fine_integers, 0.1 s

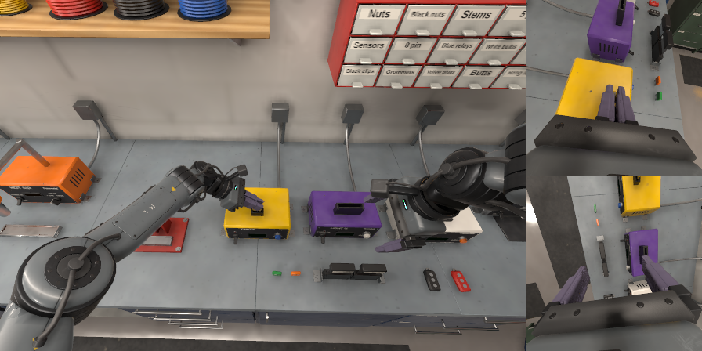R 381 -308 360, 22 14 -97, 96 -22 18, 94. L 603 -103 161, -20 -71 -67, -96 28 0, 8. Base. Camera 232 -20 808, 59 -16 -79, -26 -96 0
38115,-30788,35973,24034,19395,4101,9400,60334,-10344,16111,14417,-19230,6393,778,0,0,0

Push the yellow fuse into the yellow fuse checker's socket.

38124,-30783,35981,24035,19394,4109,9400,60333,-10345,15911,14424,-19233,6395,35,1,8,-1
